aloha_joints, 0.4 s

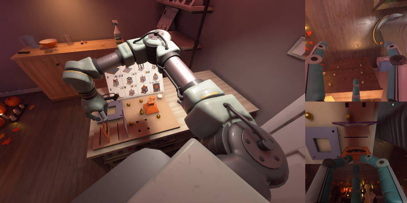R joints 102 22 -104 101 -109 94 103, 480 -69 167, 0 -1 -100, -58 82 0, 21, tips 0 -19 147, 16 9 146, -16 9 146. L joints 49 96 -36 116 -124 124 -110, 308 504 236, 0 0 -100, 0 -100 0, 142, tips 0 82 147, 71 -41 147, -71 -41 147. Torso joints 368. Base. Head -40 46. Camera 87 -48 604, 53 -45 -72, -65 -76 0
[0.847, 1.672, -0.627, 2.032, -2.163, 2.160, -1.917, 1.00, 0.000, 0.082, 0.147, 0.071, -0.041, 0.147, -0.071, -0.041, 0.147, 1.779, 0.390, -1.823, 1.764, -1.907, 1.639, 1.797, 0.15, 0.000, -0.019, 0.147, 0.016, 0.009, 0.146, -0.016, 0.009, 0.146, 0.368, 0.000, 0.000, 0.000, -0.701, 0.800]

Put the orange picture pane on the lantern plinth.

[0.847, 1.672, -0.627, 2.031, -2.162, 2.160, -1.918, 1.00, 0.000, 0.082, 0.147, 0.071, -0.041, 0.147, -0.071, -0.041, 0.147, 1.766, 0.373, -1.824, 1.753, -1.913, 1.628, 1.793, 0.15, 0.000, -0.019, 0.147, 0.017, 0.010, 0.146, -0.016, 0.009, 0.147, 0.368, 0.000, 0.000, 0.000, -0.700, 0.800]
